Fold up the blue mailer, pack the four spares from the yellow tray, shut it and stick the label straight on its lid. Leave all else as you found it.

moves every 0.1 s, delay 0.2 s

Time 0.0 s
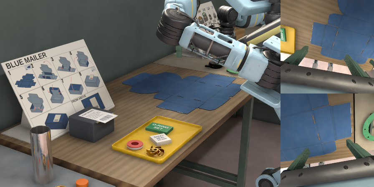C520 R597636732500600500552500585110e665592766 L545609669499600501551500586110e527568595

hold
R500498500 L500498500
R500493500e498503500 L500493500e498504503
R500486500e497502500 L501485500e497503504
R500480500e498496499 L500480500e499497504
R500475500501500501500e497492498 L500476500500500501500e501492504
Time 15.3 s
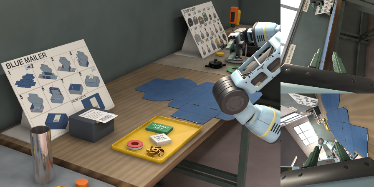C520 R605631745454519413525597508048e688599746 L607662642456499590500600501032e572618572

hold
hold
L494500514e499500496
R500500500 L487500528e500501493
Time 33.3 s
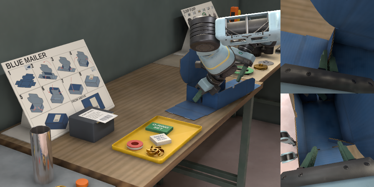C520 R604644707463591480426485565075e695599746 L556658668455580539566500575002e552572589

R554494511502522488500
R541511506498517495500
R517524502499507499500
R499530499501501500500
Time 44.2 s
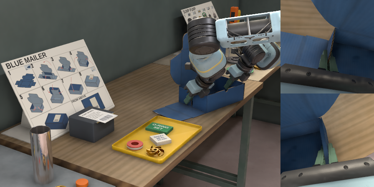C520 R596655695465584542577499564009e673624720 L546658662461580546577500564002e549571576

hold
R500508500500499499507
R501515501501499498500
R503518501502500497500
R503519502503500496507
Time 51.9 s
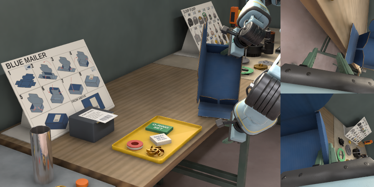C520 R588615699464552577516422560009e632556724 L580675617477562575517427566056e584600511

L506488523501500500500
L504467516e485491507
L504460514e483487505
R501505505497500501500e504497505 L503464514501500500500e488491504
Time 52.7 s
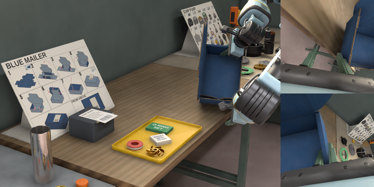C520 R590621705462561569518431571009e638554731 L584659633478557579516422560056e578603518

R506532524482500505500e545521534 L501484513507500498500e502503502
R505534521481500505500e544521528 L501487513507500498500e502505503
R504535519481500505500e542518522 L501487514507500499500e502507504
R504537517481500505500e539518518 L501489514507500499500e502508505
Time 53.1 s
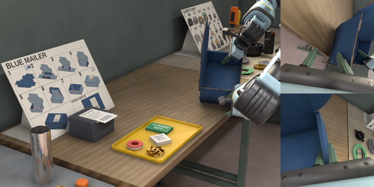C520 R592635716457576549523456587009e658562746 L585652639480549585513416552056e579605520

R503538514481500506500e536518513 L501489516508500498500
R503539511481500506500 L501491519507500498500
R502539508481500505500 L502493524506500499500
R501532505485499504500 L502496523505500499500
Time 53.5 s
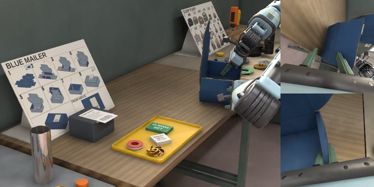C520 R594651723451583526525485596009e674570752 L585647646481540589511410543056e580609523

R500516502492499503500 L501499513
hold
R499502499
hold
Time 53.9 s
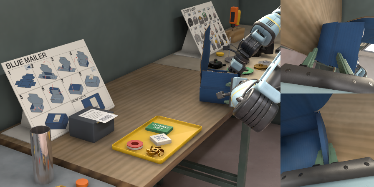C520 R595659724448584514525500597009e679574753 L586646652482536591511408539056e581613527

L498499506499500500500
R500501500 L495496519497501500500
R500500500 L493492529495501501500
L492489532494501502500e474496538
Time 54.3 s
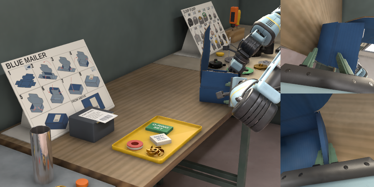C520 R595659724448584514526500597009e679574753 L585645655482538591511409540056e578613531

L492490530489500503506e471490544
L491496528479500506500e467483556
L494502524472500507500e471480564
L499509517471500507500e480483562
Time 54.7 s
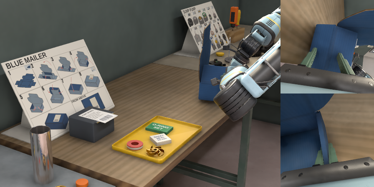C520 R595659725448584514527501596009e680574753 L581642668480553583516418556062e566609550

L502511510473500507493e489487555
L501512504475500507500e495490549
L500513504477499508492e500492546
R499500497 L497516503478497512500e505495545
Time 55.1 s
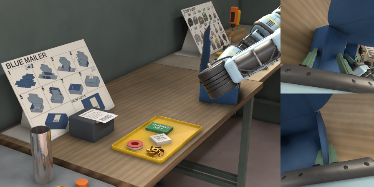C520 R595659725449585515526499597009e679574753 L581645672472578556523449583056e560603574

L495516502480497514490e509497543
L494516501481498515500e511498538
L495513501485499512500e510499530
L496509500493499506500
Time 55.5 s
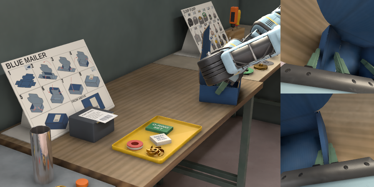C520 R595660725450585515527499596009e679574753 L579650672454584528526483595041e563600592

hold
hold
hold
R499500498 L499505498491500502505
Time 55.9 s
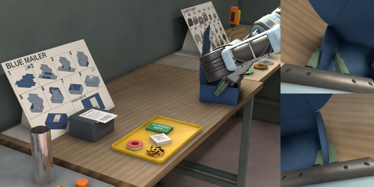C520 R595660725449585515526499596009e679574753 L579652672449583522526491596041e564600596

R500500499 L499508497481500505500
L499509496477500506500
L499508495479500506479
L499504494488500503500
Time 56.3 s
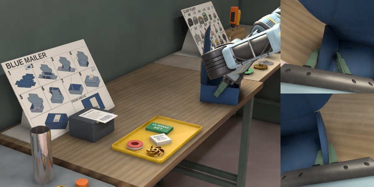C520 R595659724448584514525499597009e679574753 L578654671444583504526514596046e568599605

L499501495498501500490e498497500
L499501495503500499490
L499500497506499498490
L499500498508500497490
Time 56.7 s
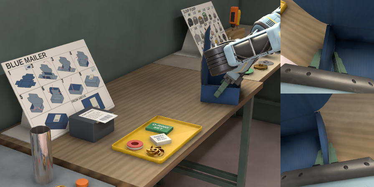C520 R595660724449585514525500597009e679574753 L578654669442582498527521594030e569598606

L499500499509500497490
L499500500510499497490
R499500500 L500500501510499497492
L500500501506500498493
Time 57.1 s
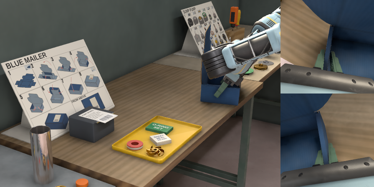C520 R595659725448584514525500597009e680574753 L578654669446584511527505596014e566600599

L500500501502500500495
L501500501500500500495
hold
hold
